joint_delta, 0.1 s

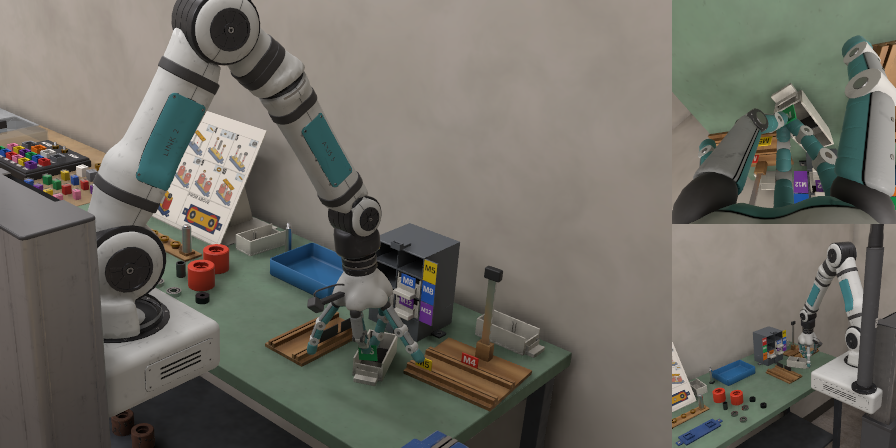R joints 17 20 128 -10 25 -33, 470 -141 72, 9 -10 -99, 91 42 4, 0, tips 0 -6 145, 93 -30 143, 6 7 147, -6 7 147, -101 -33 139. Torso joints 710. Base. Camera -561 -976 852, 69 62 -38, 68 -73 4

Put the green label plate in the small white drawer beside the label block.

R507504508515477478499t500513492i497501502m490488490r509488491l501501500 B500500500
